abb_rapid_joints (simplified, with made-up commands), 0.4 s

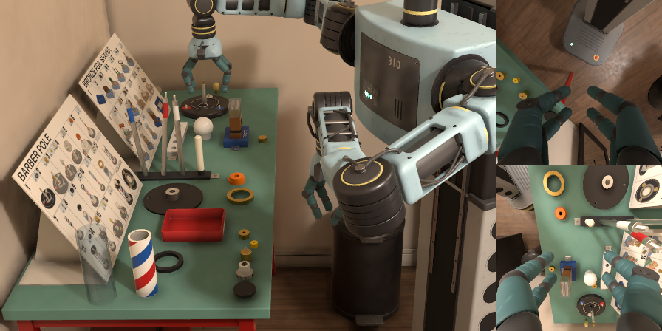R joints 104 115 -96 106 86 -98 16, 278 -576 236, 0 -1 -100, 90 -43 0, 69, tips 18 -43 131, 19 43 131, -19 43 131, -19 -42 131. L joints 75 17 -94 131 74 -93 50, 234 0 158, 0 0 -100, -44 90 0, 22, tips 19 19 131, 19 -20 131, -19 -19 131, -19 19 131. Torso joints 713. Base. Camera 822 1059 906, -32 -82 -47, -92 39 -5
T_ROB_R: MoveAbsJ [103.5,114.9,-95.5,105.6,85.9,-97.9,16.1], v10, fine, tool0;
T_ROB_R: g_MoveTo 69.2;
T_ROB_R: Set_thumb [18.5,-42.7,130.5];
T_ROB_R: Set_index [18.6,42.7,131.1];
T_ROB_R: Set_middle [-18.6,42.8,130.6];
T_ROB_R: Set_ring [-18.6,-42.3,130.7];
T_ROB_L: MoveAbsJ [75.1,17.4,-93.9,131.2,73.7,-93.0,49.9], v10, fine, tool0;
T_ROB_L: g_MoveTo 22.3;
T_ROB_L: Set_thumb [18.5,18.8,130.8];
T_ROB_L: Set_index [18.6,-19.6,130.9];
T_ROB_L: Set_middle [-18.6,-18.9,131.2];
T_ROB_L: Set_ring [-18.6,19.0,131.2];
Set_torso [712.7];
Set_base [0.0,0.0,0.0];

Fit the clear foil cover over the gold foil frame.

T_ROB_R: MoveAbsJ [103.7,112.6,-94.4,106.4,87.3,-99.2,19.2], v60, fine, tool0;
T_ROB_R: g_MoveTo 69.4;
T_ROB_R: Set_thumb [18.5,-42.9,130.5];
T_ROB_R: Set_index [18.6,43.0,131.1];
T_ROB_R: Set_middle [-18.6,43.5,130.5];
T_ROB_R: Set_ring [-18.6,-42.6,130.7];
T_ROB_L: MoveAbsJ [75.1,17.3,-93.9,131.3,73.7,-93.0,50.0], v10, fine, tool0;
T_ROB_L: g_MoveTo 22.5;
T_ROB_L: Set_thumb [18.6,19.7,130.9];
T_ROB_L: Set_index [18.6,-19.9,130.8];
T_ROB_L: Set_middle [-18.6,-19.0,131.4];
T_ROB_L: Set_ring [-18.6,18.5,131.2];
Set_base [0.0,0.1,0.0];
